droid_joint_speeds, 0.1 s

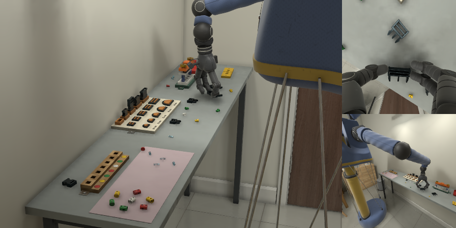R joints 21 71 -40 84 -76 -21 139, 529 -759 25, -11 -9 -99, 70 -72 -1, 52, tips 0 -37 164, 15 36 166, -15 38 167. Torso joints 880. Base. Camera -73 1279 722, 33 -88 -35, -93 -36 1

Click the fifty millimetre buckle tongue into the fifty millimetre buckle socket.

[0.03, 0.07, 0.04, 0.10, -0.11, 0.04, 0.08, 0.68, 0.000, 0.000, 0.000, 0.000, 0.000, 0.000, 0.000, 0.000, 0.000, -0.001, 0.000, 0.000, 0.00]
